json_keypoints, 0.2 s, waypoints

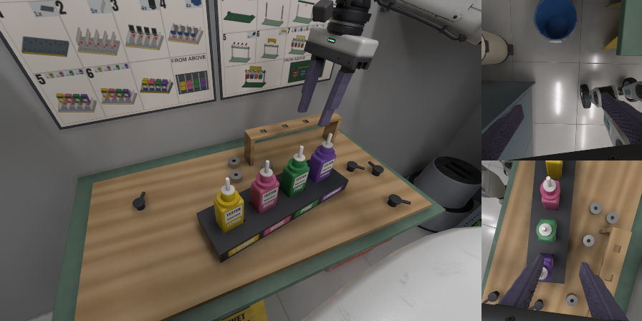R 439 -430 243, 1 16 -99, 100 -6 0, 59. L 250 360 98, 0 0 -100, 0 -100 0, 128. Base. Head -32 42. Camera 141 -44 506, 63 -40 -67, -53 -85 0
{"right": {"points": [438.3, -449.1, 361.7, 399.6, -427.7, 243.3, 478.9, -432.4, 243.1]}, "left": {"points": [249.7, 359.7, 218.2, 249.8, 285.7, 98.2, 249.8, 433.7, 98.2]}, "base": [0.0, 0.0, 0.000], "head": [-0.559, 0.729]}

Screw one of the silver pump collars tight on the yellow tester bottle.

{"right": {"points": [449.4, -441.8, 355.1, 407.7, -429.4, 236.4, 486.7, -421.0, 236.1]}, "left": {"points": [249.7, 359.7, 218.2, 249.7, 285.7, 98.2, 249.7, 433.7, 98.1]}, "base": [-0.2, 0.0, 0.000]}
